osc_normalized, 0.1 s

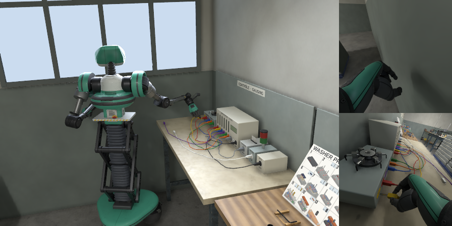R 398 -626 47, 6 -42 -90, -98 -20 3, 1, tips 15 35 124, 16 58 125, 7 45 63, -10 43 56, -22 41 51. L 282 365 100, 57 15 -81, 27 -96 2, 13, tips 15 -27 125, 15 -66 125, 6 -43 74, -10 -40 66, -22 -39 60. Base. Camera -2000 -735 850, 94 15 -30, 14 -99 -5

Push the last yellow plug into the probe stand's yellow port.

[-0.006, 0.015, 0.002, 0.000, 0.000, 0.000, 1.00, 0.000, 0.000, 0.000, 0.000, 0.000, 0.000, 0.000, 0.000, 0.000, 0.000, 0.000, 0.000, 0.000, 0.000, 0.000, 0.000, 0.000, 0.000, 0.000, 0.000, 0.000, 0.73, 0.000, 0.000, 0.000, 0.000, 0.000, 0.000, 0.000, 0.000, 0.000, 0.000, 0.000, 0.000, 0.000, 0.000, 0.000, 0.000, 0.000, 0.000]
